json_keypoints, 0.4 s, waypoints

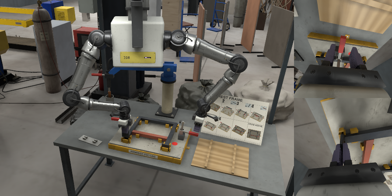R 137 -87 141, 0 0 -100, -95 32 0, 5. L 123 388 159, -4 -13 -99, 95 -32 0, 41. Base. Camera 1615 62 1157, -89 0 -46, -1 100 0
{"right": {"points": [136.6, -87.4, 261.3, 149.0, -91.3, 141.3, 125.3, -83.3, 141.3]}, "left": {"points": [127.8, 403.1, 278.4, 152.1, 378.2, 159.6, 94.3, 397.4, 159.3]}, "base": [0.0, 0.0, 0.000]}

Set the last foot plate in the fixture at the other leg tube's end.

{"right": {"points": [135.8, -87.0, 244.3, 145.8, -90.0, 124.4, 126.8, -83.6, 124.3]}, "left": {"points": [127.9, 403.1, 278.4, 152.2, 378.2, 159.6, 94.4, 397.5, 159.4]}, "base": [0.1, 0.0, 0.000]}
